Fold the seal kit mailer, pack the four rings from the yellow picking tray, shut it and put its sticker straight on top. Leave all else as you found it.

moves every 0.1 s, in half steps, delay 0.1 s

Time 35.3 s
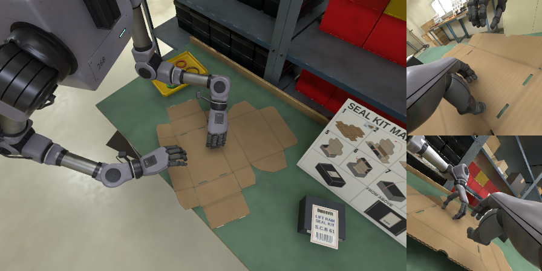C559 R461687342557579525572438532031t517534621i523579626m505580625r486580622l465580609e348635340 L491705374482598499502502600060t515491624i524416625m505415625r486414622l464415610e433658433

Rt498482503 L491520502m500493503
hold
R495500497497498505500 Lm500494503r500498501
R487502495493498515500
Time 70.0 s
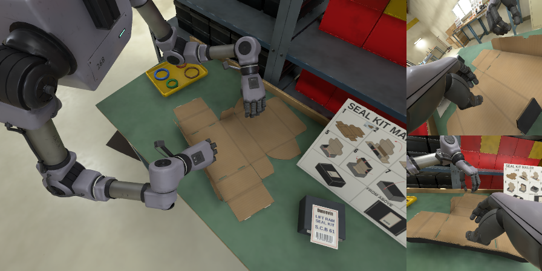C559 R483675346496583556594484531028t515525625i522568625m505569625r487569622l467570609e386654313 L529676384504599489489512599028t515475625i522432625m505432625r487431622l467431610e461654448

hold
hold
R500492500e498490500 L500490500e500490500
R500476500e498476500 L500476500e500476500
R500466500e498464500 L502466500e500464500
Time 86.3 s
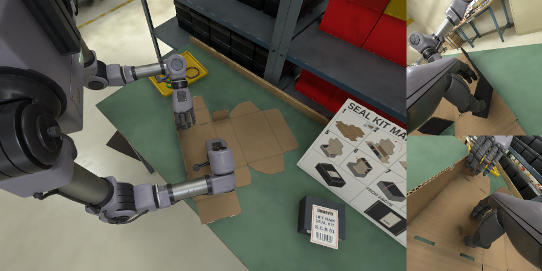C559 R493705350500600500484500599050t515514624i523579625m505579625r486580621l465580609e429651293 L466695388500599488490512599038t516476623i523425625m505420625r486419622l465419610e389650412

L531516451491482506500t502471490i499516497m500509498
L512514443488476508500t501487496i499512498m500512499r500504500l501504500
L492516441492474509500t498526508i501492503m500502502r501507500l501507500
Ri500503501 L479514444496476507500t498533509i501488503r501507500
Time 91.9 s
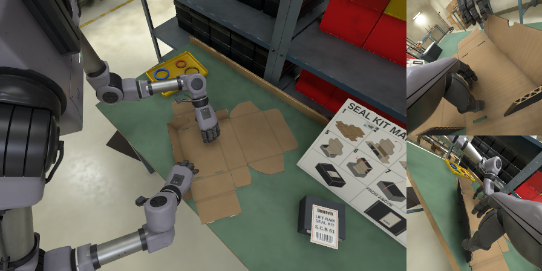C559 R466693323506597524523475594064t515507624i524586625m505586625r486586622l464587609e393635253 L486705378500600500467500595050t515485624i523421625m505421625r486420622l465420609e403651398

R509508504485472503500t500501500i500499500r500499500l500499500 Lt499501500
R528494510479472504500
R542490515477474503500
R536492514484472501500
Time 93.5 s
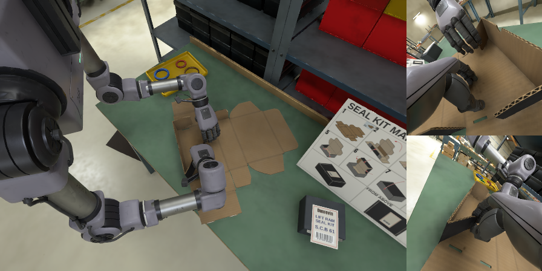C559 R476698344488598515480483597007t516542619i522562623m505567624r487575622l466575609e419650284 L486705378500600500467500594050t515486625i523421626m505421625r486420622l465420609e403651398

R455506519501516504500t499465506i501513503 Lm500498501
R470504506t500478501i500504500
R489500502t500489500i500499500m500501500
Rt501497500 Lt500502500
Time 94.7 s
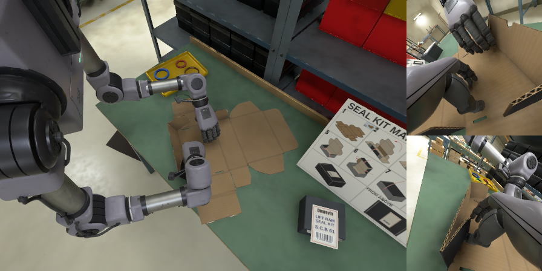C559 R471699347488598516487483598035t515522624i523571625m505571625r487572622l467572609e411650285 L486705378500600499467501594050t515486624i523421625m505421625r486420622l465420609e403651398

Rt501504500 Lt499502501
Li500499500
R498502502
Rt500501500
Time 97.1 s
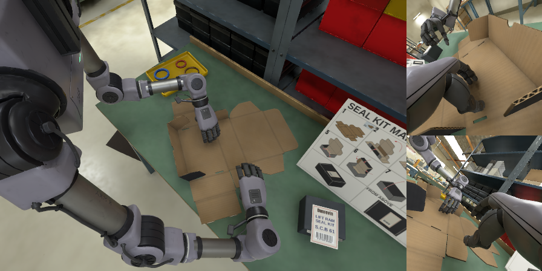C559 R518691322495571570495429571050t515514624i523579626m505580625r486580622l465580610e454643270 L486705378500600500467500594051t515486624i523421625m505421625r486420622l465420609e403651398

R498534498 Lt500502500i500499500
hold
R498502500500500500500 Lt500502501
hold
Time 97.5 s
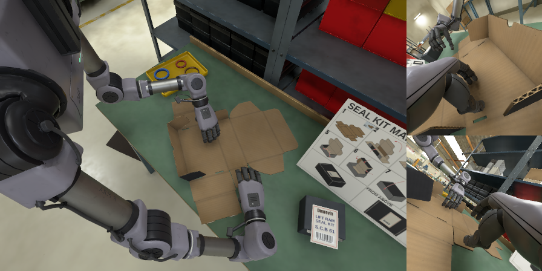C559 R518695322495571571495429570050t515514624i523579626m505580625r486580622l465580610e457643272 L486705379500600500467500594051t515486624i523420625m505420625r486420622l465420609e403651398

hold
R498516502
R495532503 Lm500498502
R497530505
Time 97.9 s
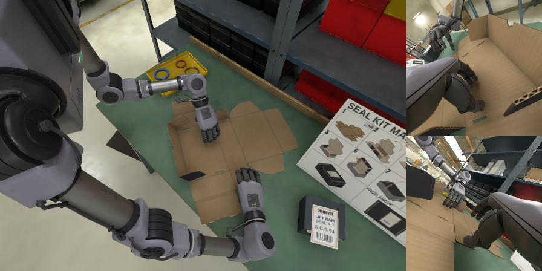C559 R518698322495570571495429570050t515514624i523579626m505580625r486580622l465580610e459642273 L486705379500600500467500594051t515486624i523420625m505420625r486420622l465420609e403651398

R497522503
R496512509 L493522503
R492506517
R491504523t499497501 L493522503i500499501
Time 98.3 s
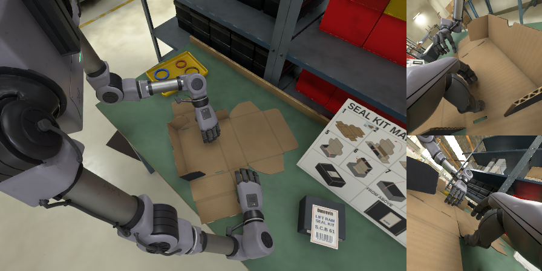C559 R517701324495571571495429570048t515516624i523579626m505580625r486580622l465580610e460642275 L486705378500600500467500595051t515487624i523421625m505421625r486420622l465420609e403651398

R491504523t499497501
R491502523t500497501 L491522502t500500501
R490500518 Lt500498500m500494502
R490496516t500501500 L491522502i500496501
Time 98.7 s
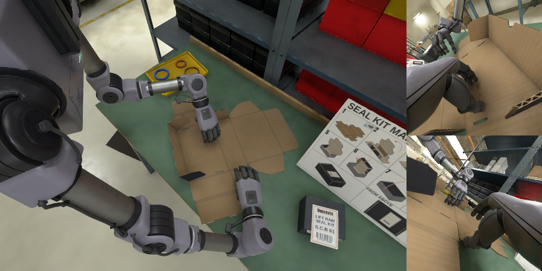C559 R517700325495572569495431572054t514510625i523579626m505580625r486580622l465580610e457643275 L486705378500600500467500595050t515488625i523423625m505423625r486420622l465420609e403651397

R493494513 Lt500498500i500495501
R494492511502500500500t502506500 Lt500497500m500493502
R496490511t502509500 L494522501i500495500
R496490509500500500500t503512500 Lt500497500m500493501
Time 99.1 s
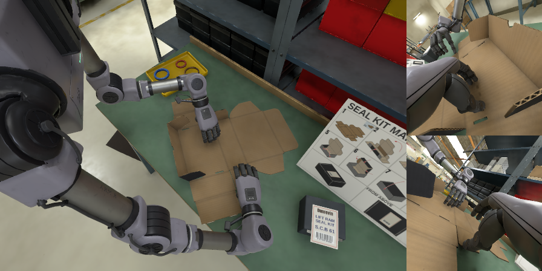C559 R517698327496572569494431572060t513505624i523579626m505580625r486580622l465580610e455644274 L486705378500600500467500595050t515487625i523422626m505422625r486420622l465420609e403651397

R496488511496500501500t503515500 Li501495500
R494484517490500500500t503517500 Lm500492501
R493478521486500499500t504519500 Lt501496500i501494501m500492502
R493478523485500501500t504520499 L494522501
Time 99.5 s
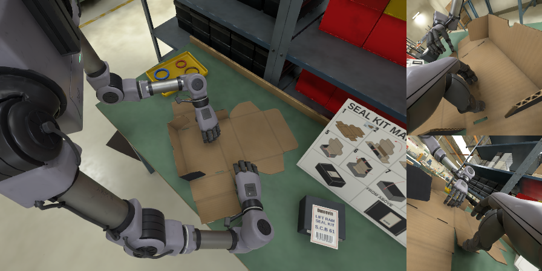C559 R516694328496579562494438578059t513505624i523579626m505580625r486580622l465580610e451645272 L486705378500600501467499595051t515488625i523422625m505421625r486420622l465420609e403651397

R493478525485500501500t505522499 L493522503
R490478527488500499500t505522498 Lt500495499i501493500
R490482527490500500500t505523498 L493522503
R491492521496502501500t505522498 Lt500495499m500493502
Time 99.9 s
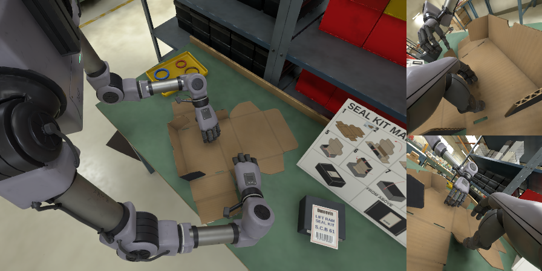C559 R516689331497586551493449586052t514512624i523579626m505580625r486580622l465580610e448646271 L486705378500600500468500595051t515487624i523421625m505420625r486420622l465420609e403651398

Rt504519498
R492508510504500501500 Lt500494500
hold
Rt501503500
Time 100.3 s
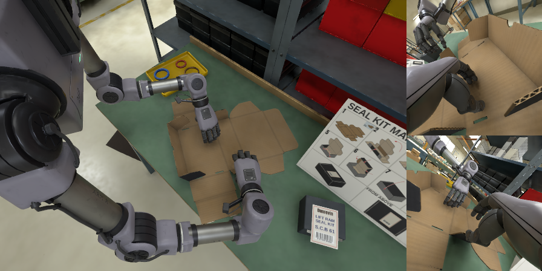C559 R516688332497587550493450586036t517529622i523579626m505580625r486580622l465580610e447646271 L486705378500600500468500595051t515486624i523420625m505420625r486420622l465420609e403651398

Rt500495502
Rt499488503 L494522501i500495501
Rt499483504
R496512499496500501500t498479504 Li500496501m500495502
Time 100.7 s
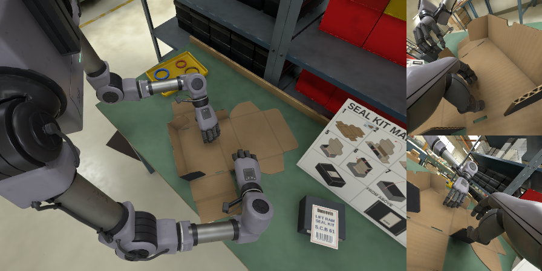C559 R516688332497586551493449586031t518533621i523579626m505580625r486580622l465580610e447646272 L486705379500600500468500595051t515485624i524420625m505419625r486420622l465420609e403651398

R501512488482500500500t498478504 Lm500495502
R505522478478500499500t499483502
R509534465t499494500 Lm500496502
R508550463t499502500 Li500498500m500498502
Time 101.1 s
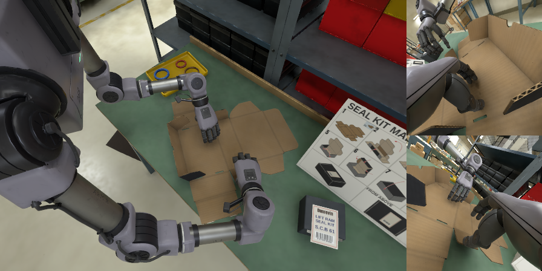C559 R517693327497591540493459591055t515509625i523579626m505580625r486580622l465580610e449645270 L486705379500600500468500595051t515484624i524419626m505418625r486420622l465420609e403651398

R503558478 Lt500498500
R498548500t500504500 Li500498500m500498502
R493524521
R491494533496500499500t500503500i500499500m500499500r500499500l500499500 Li500499500m500498502
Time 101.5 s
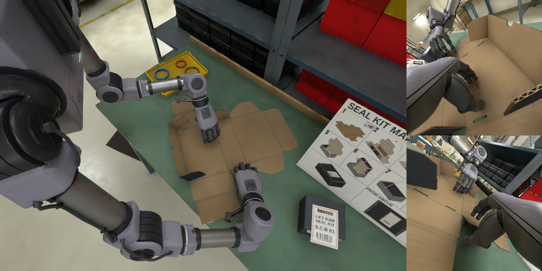C559 R517702327497591541493459591051t515514625i523579626m505580625r486580622l465580610e451645272 L486705379500600500468500595051t515485624i524420625m505419625r486420622l465420609e403651398

R488466538494500499500t500504500i500497500 Lm500498502
R489448541490500500500t501513498i499492499m500496499r501494500l501495500
R486450548482500500500t502526494i499486498m500492499r501494500l501494500 Lt500498501i500499501
R481462559482498498500t502525494i499487498m500493499 Li500499501m500499502
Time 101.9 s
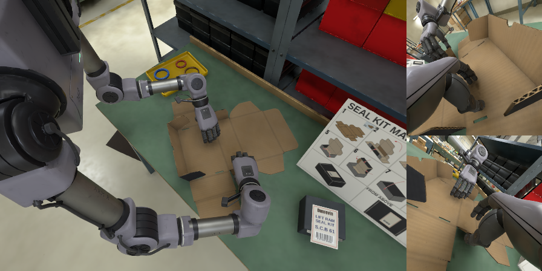C559 R515694336498595532493468594034t516525623i523572625m505576624r487575622l466576610e447647276 L486705378500600500468500595051t515486624i523420625m505420625r486420622l465420609e403651398

R479480567488494499500t503528490i499486496m500492498
R479498567498490502500t501511496i500495498m500497499r500499500 Li500499500
R480518563508484502500t501506498i500497499
R480536553514482501500t499493503i500504502m500502501
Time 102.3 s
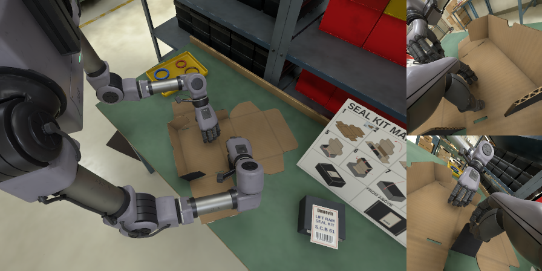C559 R510693350495595529486470594003t517547617i522561622m505569623r487573622l466574609e446648287 L486705378500600500468500595050t515486625i523420626m505420626r486420622l465420609e403651397

R485550544514482503500t499500501i500496500m500493500r500499500l500499500
R489546530512486503500t500502501i499494500m500492500r500495500l501495500 Lt500498499
R493524515t500503500i499493499m500492499
Rt498478507i501509503m500503502
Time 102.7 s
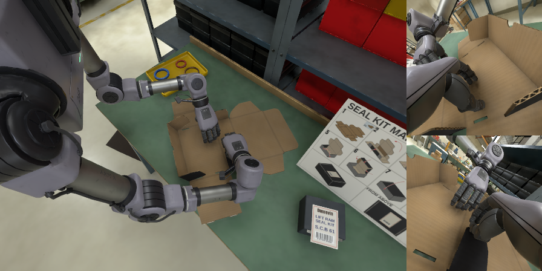C559 R508701358491593537477462590000t517547618i521557623m505562623r487569622l467570610e450647293 L486705378500600500468500595051t515486625i523420626m505420625r486420622l465420609e403651397

Rt498478506 Li500499500
Rt498479506
Rt498480504
R502504490t498478504 Lt500498500i500501500m500500501
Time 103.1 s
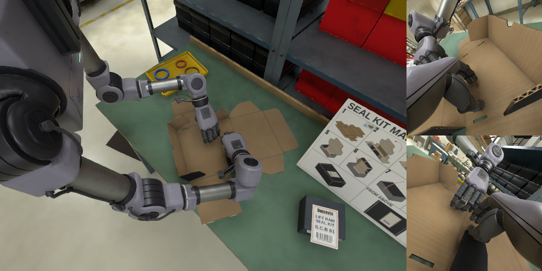C559 R508700359491592537477462590014t517539621i522567625m505567625r487568622l467569610e450647294 L486705379500600500468500595051t515485624i524419626m505419625r486420622l465420609e403651398

Rt497476504 Lm500501501
Rt497474504
R501486486496500499500t496472504 L494518499t500503500i500498500m500497501r500496500l499496500
R504444480492502498500t496470504 L494510499t500508500i501493499m500493501r499493500l499493500
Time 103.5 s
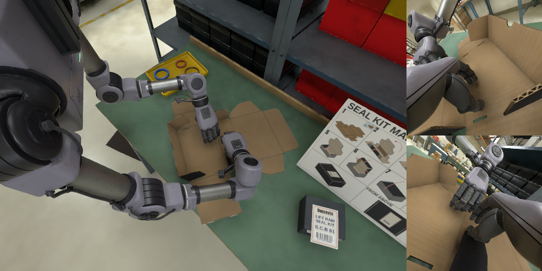C559 R508699359491593537477462590019t517534623i522567625m505567625r487568622l467569610e450647293 L486705379500600500467500595051t515485624i524419625m505418625r486420622l465420610e403651397

R507414475490502498500t496471502i500501500m500501500r500501500l500501500 L492502498503502503500t500510500i501492499m500491501r499493500
R510408473490502500500t497477500 L492494500t500508500i501494500m500493501
R516424473484506499500t498487499 L494488499t500503501i500499501l500499500
R529460467476510497500t501511500 L497486497502502500500m500500499l500499500
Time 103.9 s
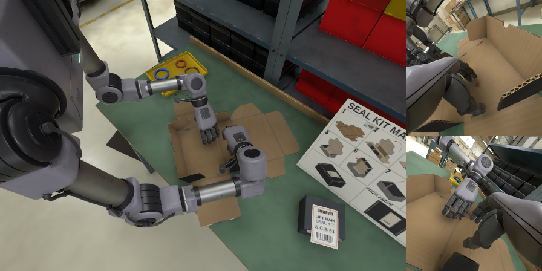C559 R510681353494596528480471594048t513505625i522568625m505568625r487569622l467570609e449648289 L485704378499600501468499595069t515494624i524411625m505409626r486413622l464413609e402651397

R539488459470510496500t502519500 L482488488502508500500t500499500i500502500m500503499
R541500453466510495500t502519500 L461492471500518500500
R538508457471512494500t501510499 L447496462500522500500
R529520469478508495500 L448500464500522500500m500501500
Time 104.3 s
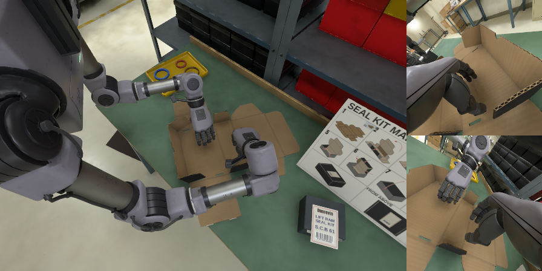C559 R519680343499600506487494599030t515524625i522568625m505568625r487569622l467570609e455646286 L477702373500600502479498598066t515493624i524413625m505412625r486413622l463412609e397651392

R516520483486504497500t500502499 L462508476500516500500
R508510493 L482520490
L492530498
L495532503500500502500
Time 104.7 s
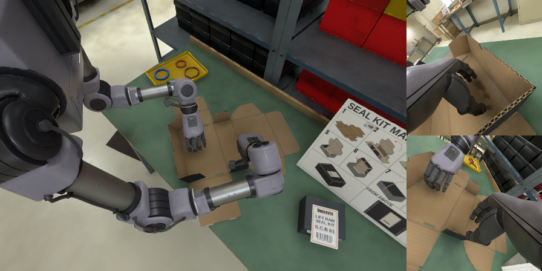C559 R521683341500600500489500599028t515526624i522568625m505568625r487569622l467570609e456645286 L472705370500600502486498599066t515493624i524413625m505412625r486413622l463412609e394650389

L495526505
L493526505
Lt500501500
Li500500501
hold
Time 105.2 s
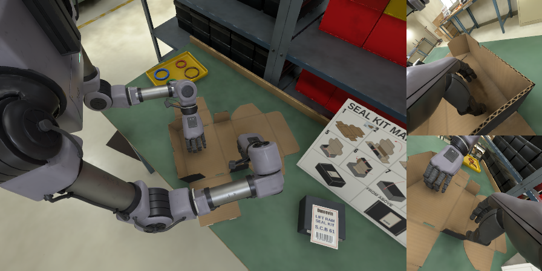C559 R521683341500600500489500599028t515526624i522568625m505568625r487569622l467570609e456645286 L472705370500600500486500599065t515493624i524413625m505413624r486413622l463412609e394650390

R499512496 Lt500501501m500500502
R499538487500502500500
R497554483500504500500
R499550485 Lt500502500
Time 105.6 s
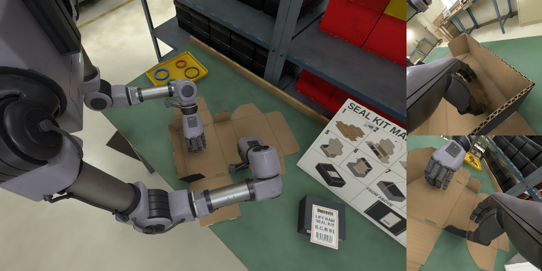C559 R521690339500600500490500600028t515526624i522568625m505568625r487569622l467570609e455646285 L472705370500600500486500599065t515493625i524413626m505413625r486413622l463412609e394650390

R500532490500502500500
R499514496 Li500499500m500499501
hold
hold
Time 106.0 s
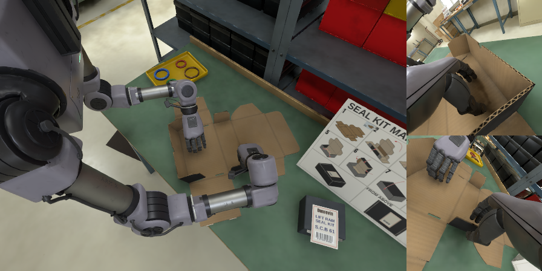C559 R522694337500600500491500600028t515526624i522568625m505568625r487569622l467570609e454646284 L472705370500600500486500599065t515493624i524413626m505413625r486413622l463412609e394650390

Rt500502500i500497500m500496500r500497500l501497500 Lt499502500
Rt500504500i500495500m500495500r500495500l501495500 Lm500499502
Rm500495500l501495500 Lt499503501i500499500
Rt500503501i500495500m500494500r500495500l501495500
Rt500503500i500495500m500495500r500495500l501494500
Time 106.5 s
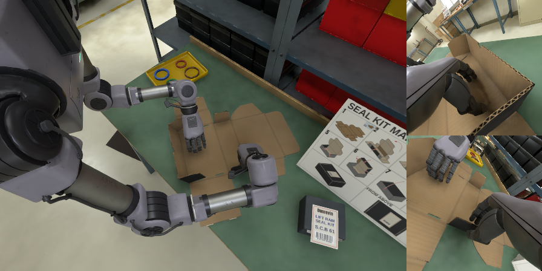C559 R522694337500600500491500600019t515529624i522563625m505563626r488564622l468564610e454646284 L472705370500600500486500599065t515493625i524413626m505413625r486413622l463412609e394650390

Rt500504500i500495500m500494500r500495500l501494500 Lt499503500
Rt500505500i499494500m500494500r500495500l501494500 Lt500500499i500501500m500500501
Rt500504500i499494500m500494500r500495500l501494500 Lt500492499i500505500m500502500
Rt500504500i499494500m500494500r500495500l501494500 Lt501483499i499509500m500505500
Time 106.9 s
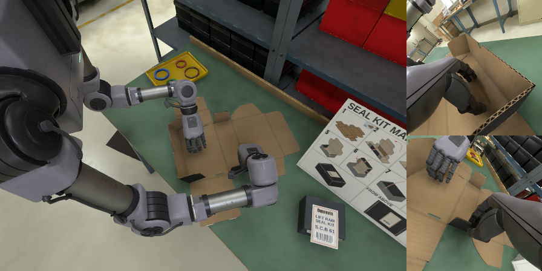C559 R522694337500600500491500600007t515534625i521556626m505555626r488558622l470557610e454646284 L472705370500600500486500599065t515493624i524413625m505413625r486413622l463412609e394650390

Rt500505500i499494500m500495500r500495500l501495500 Lt501484499i499508500m500504500
Rt500505500r500495500 Lt500489500i500506500m500503500
Rt501512496i499493497m500496498r501493500l501496500 Lt500492500i500505500m500502500
Rt503525488i499487493m500492495l501496500 Lt500495500i500503500
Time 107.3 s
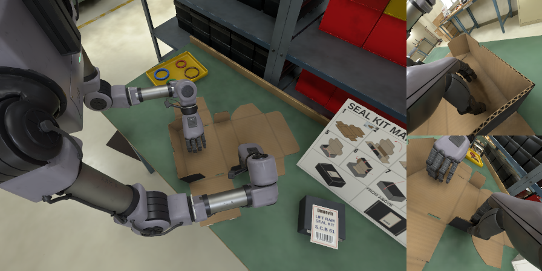C559 R522694338500600500491500600000t515536625i521551626m505553627r489551622l471552610e454646284 L472705370500600500486500599064t515491624i524413625m505413624r486413622l463412609e394650390

Rt505537479i499482489m500488492 Lt500497500
Rt505535481 Lt500498501i500502501m500501501
Ri498481491m500486493r500497499 Lt500499501
R491494496498500498500t506533482i498480490
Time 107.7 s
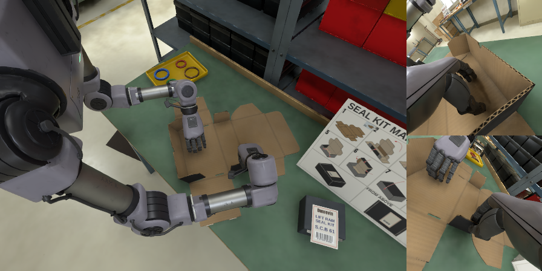C559 R522694338500600500491500600000t514540623i521551625m505553626r489549623l472549610e454646284 L472705370500600500486500599064t515491625i524413625m505413625r486413622l463412609e394650389

R473484492500498490500m500485492 Lt500501500i500501500
R457478489501496486500 Lm500501501
R450480487501494486500
R447482489501494486500 L497528505
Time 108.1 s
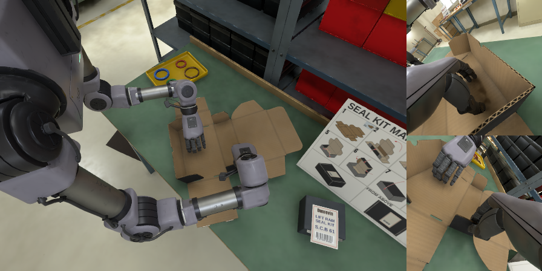C559 R515691335511599501488500599000t516539623i521551625m505552626r489546621l472549610e444648280 L471705370500600500487500599063t514491624i524412625m505412625r486413622l463412609e394650389

R447486491503496486500m500487493r500501501
R445494490503496486500
R442502492503494486500t504534481r500504502 Lm500500501
R442512492503494486500
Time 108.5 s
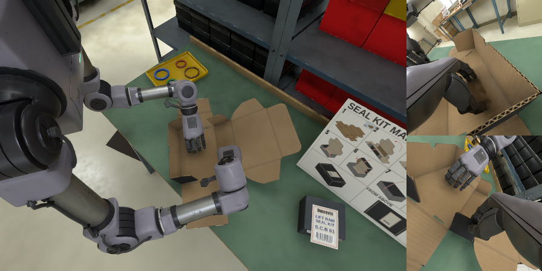C559 R506690333524597503485501599000t516539623i521552625m505550625r490543619l472549610e430649274 L472705370500600500487500599063t517490624i524412625m505413624r486413622l463412609e394650389

R441522489503496488500i498478489r499507504 Lm500500501
R441534487502496492500t504534481i498479489m500490494r500504503 Lt498502500
R448542487500496498500
R453548492499504504500
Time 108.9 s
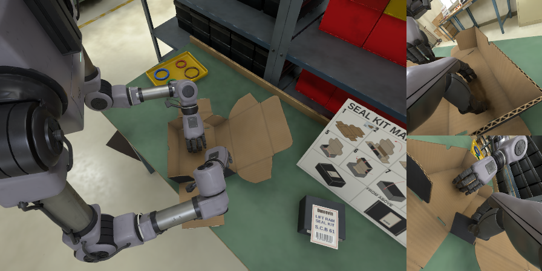C559 R500689333538592507481500598000t517539623i521552625m505549624r490542616l472549610e419648271 L472705370499600500487500599063t519491624i524412625m505413624r486413622l463412609e394650389

R463548502500518510500
R467548509499526514500
R473546513499528514500
R476548509499524514500
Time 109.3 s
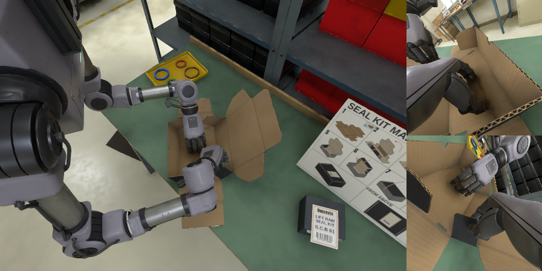C559 R498690336539592501497500600000t517540623i521554626m505550625r490537614l472549610e412648275 L472705370500600500487500599063t519491624i524413625m505413624r486413622l463412609e394650390

R477554501
R476558497 L494512501t496502500m500499501
R490502498500500500500 L490502500500500500500t496504500i500499500m500498501r500498500l500499500
Lt498505500i500497500m500496501r500496500l499497499
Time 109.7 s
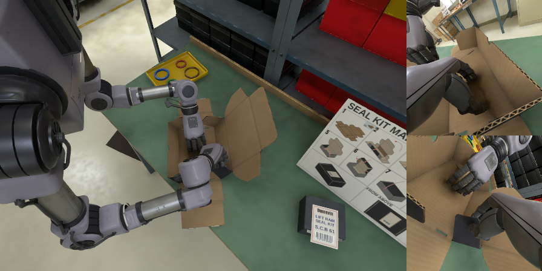C559 R497691337539592498503501600000t516542622i521556626m505551625r490535613l472549610e410649278 L472705370500600500487500599064t516492624i524413625m505414625r486413622l463412609e394650389

Ri498477490r499509506 Lt500505500i500496500
Rt505530483i498478490m500486492r500504503 Lt500504500m500495500
Lt500502500
R498506502 Lm500495500
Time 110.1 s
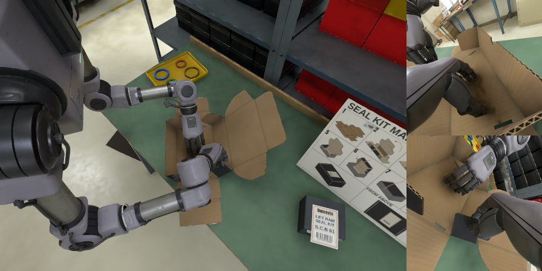C559 R497690337540592498502501600000t515542622i521554626m505553626r490539618l472549610e410649278 L471705370500600500487500599073t515497624i524409625m505411625r485409622l463411609e394651390

R498504500 Lm500496501
R498502500i498479490r500503501
hold
L500504500t500499500i500501500m500499501
L500508500
